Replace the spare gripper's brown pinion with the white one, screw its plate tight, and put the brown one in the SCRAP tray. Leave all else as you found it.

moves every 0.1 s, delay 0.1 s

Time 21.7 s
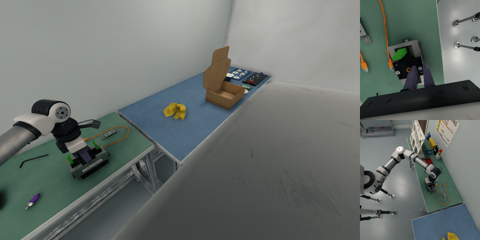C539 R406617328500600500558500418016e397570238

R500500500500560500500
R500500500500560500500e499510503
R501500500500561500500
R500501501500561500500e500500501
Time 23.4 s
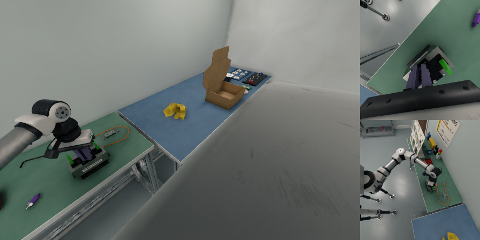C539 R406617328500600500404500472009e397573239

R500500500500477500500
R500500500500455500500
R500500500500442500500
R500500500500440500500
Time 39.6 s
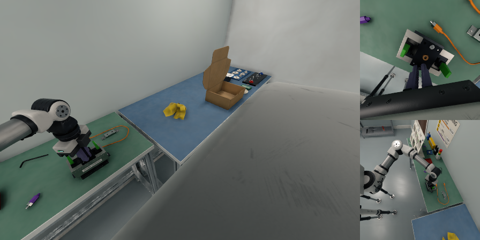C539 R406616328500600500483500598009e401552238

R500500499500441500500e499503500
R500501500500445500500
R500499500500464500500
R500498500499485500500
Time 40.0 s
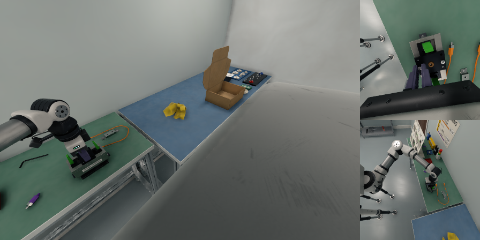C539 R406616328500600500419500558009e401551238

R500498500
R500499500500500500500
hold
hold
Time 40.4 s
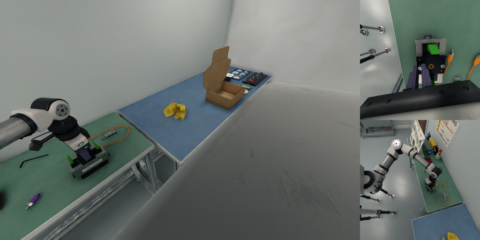C539 R406616328500600500415500553009e402551238

hold
R500502500
R500503500500500500510
R500502500500500500507
hold
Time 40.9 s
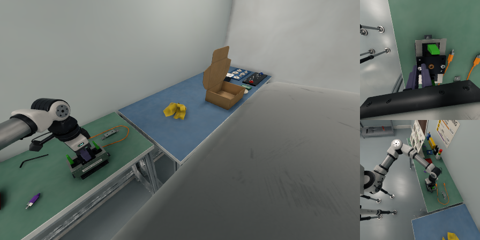C539 R406616328500600500416500553009e401551238

hold
hold
hold
R500499500500501500500
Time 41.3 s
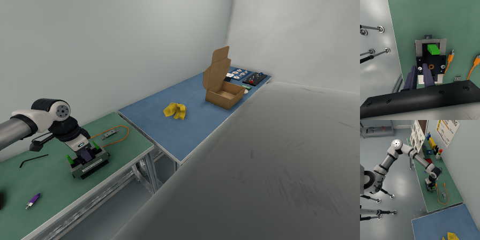C539 R406616328500600500416500554016e401551238

R498495501500507500500
R496491503500513500500
R493493507500517500500
R489497511500518500500
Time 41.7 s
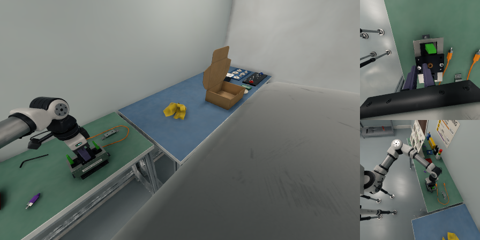C539 R405614328500600500421500561016e401551238

R487500513500518500500
R486500513500518500500
R486500513500519500500
R487500513500519500500
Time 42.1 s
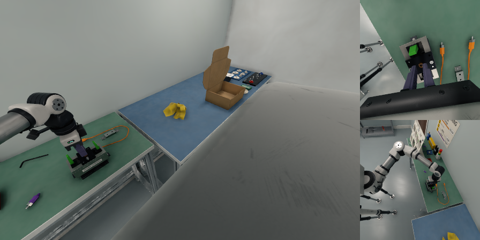C539 R400614334500600500441500580016e400554244

R489502510500517500500
R492503507500516500500
R495504504500517501500
R498505503501518501500
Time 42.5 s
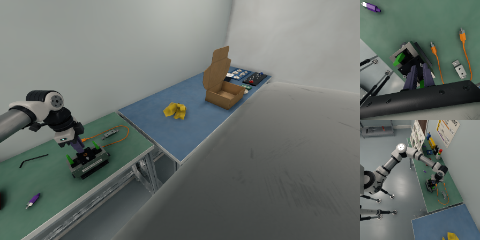C539 R396614337501600499462501592016e400557247

R499506501501518500500
R499505500500517500500
R500503500500511500500
hold
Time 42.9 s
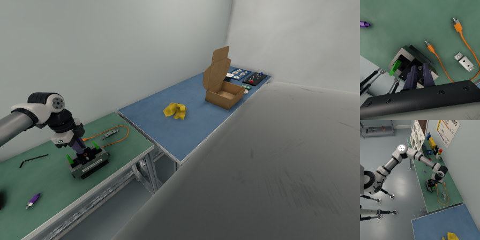C539 R395616338500600500483500599016e399559247

hold
hold
hold
R500500500500523500500
R500501500500546500500e497512501
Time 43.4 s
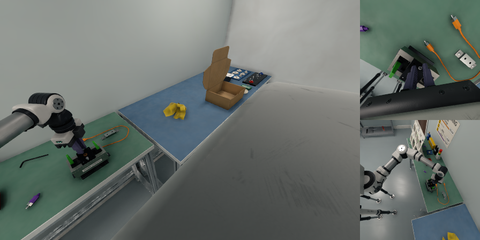C539 R395617338500600500496500600016e399559247

R500501500500559500500
R500501500500559500500
R500500500500559500500
R500500500500559500500
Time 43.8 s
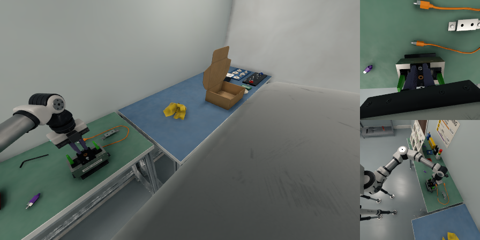C539 R395617338500600500570500572016e398564247

R500500501500560500500
R500501500500560500500
R500500500500560500500
R500500500500559500500
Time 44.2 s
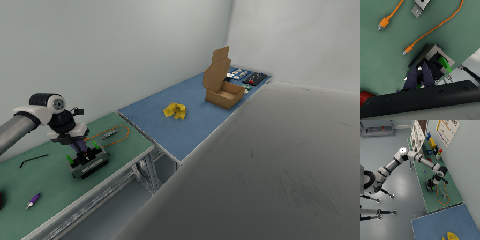C539 R395617338500600500600500497016e398567247

R500500501500559500500
R500501500500560500500
R500501500500560500500
R500500500500560500500
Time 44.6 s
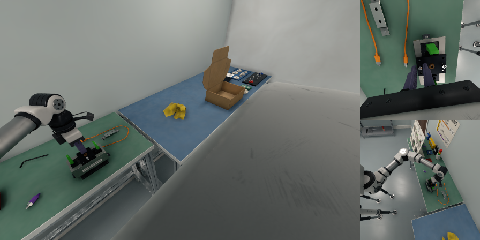C539 R395617338500600500566500425016e397569247

R500500500500559500500
R500501500500559500500
R500501500500559500500
R500500500500560500500e499509502
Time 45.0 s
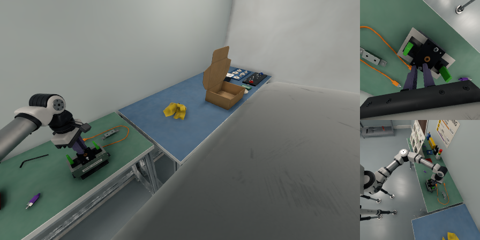C539 R395617338500600500500500400016e397571248

R500500500500560500500
R500501500500556500500
R500501500500537500500
hold
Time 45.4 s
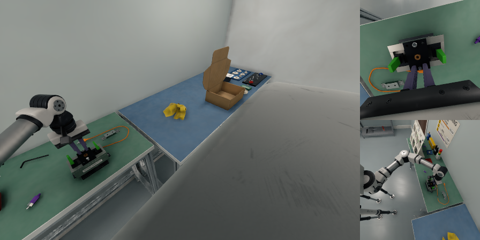C539 R395618338500600500427501432016e397574248

hold
R500500500500500501484
hold
hold
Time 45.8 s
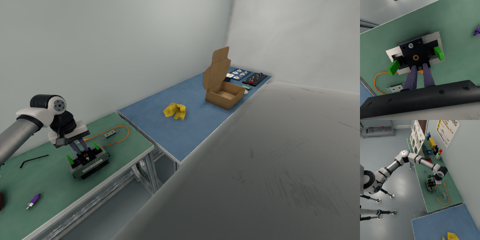C539 R395618338500600500425500434016e397574248

hold
hold
hold
R500500500500496499500
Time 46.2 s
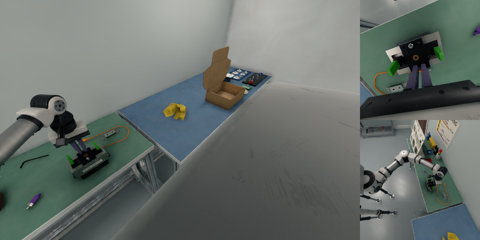C539 R395618338500600500425500433009e397574248

R500500500500478499500
R500500500500458500500
R500500500500446500500
R500500500500444500500
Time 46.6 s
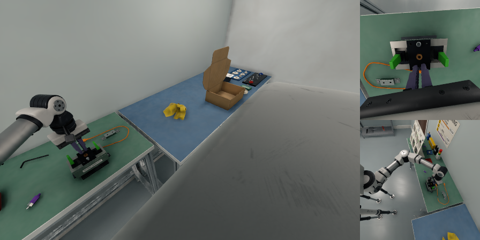C539 R395618338500600500464500407008e397573248

R500500500500444500500
R500500500500444500500
R500500500500443500500
R500500500500443500500
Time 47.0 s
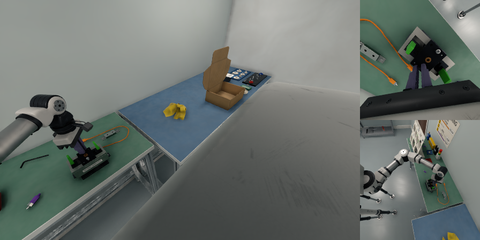C539 R395618338500600500540500408008e397571248

R500500500500443500500
R500500500500444500500e501496501
R500500501500444500500
R500500501500443500500
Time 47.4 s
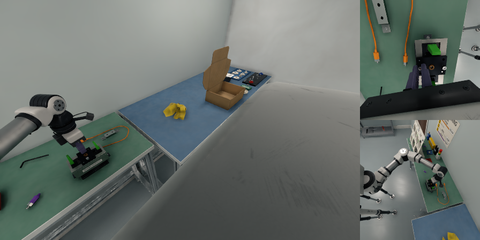C539 R395617338500600500593500463008e397568247

R500500501500443500500
R500500501500443500500
R500500501500444500500e501495500
R500500501500444500500
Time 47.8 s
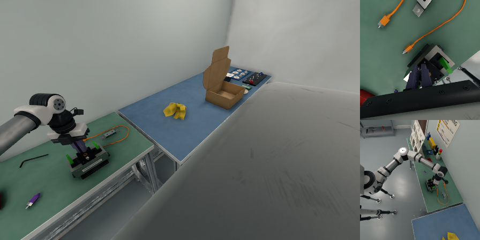C539 R395617338500600500592500540008e398565248

R500500501500443500500
R500500500500443501500
R500500500500443501500
R499500500500444500500
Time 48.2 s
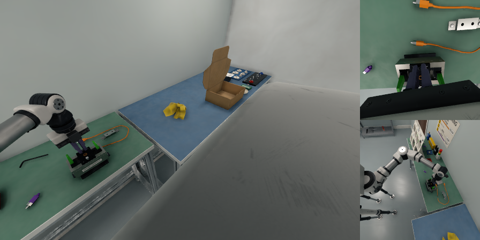C539 R395617338500600500537500593008e399562247

R499500500500444500500e501494500
R499500500500443500500
R500500500500443501500
R500500500500443501500
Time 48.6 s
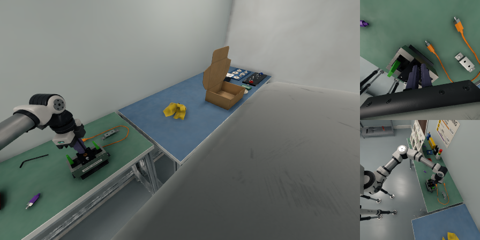C539 R395617338500600500461500592008e399559247

R499500500500444500500
R499500500500447500510
R500500500500465500507
R500500500499485500500
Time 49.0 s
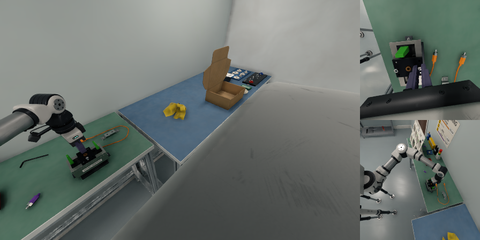C539 R395617338500600500413500550008e400556247

hold
hold
hold
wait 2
R500500500500523500500
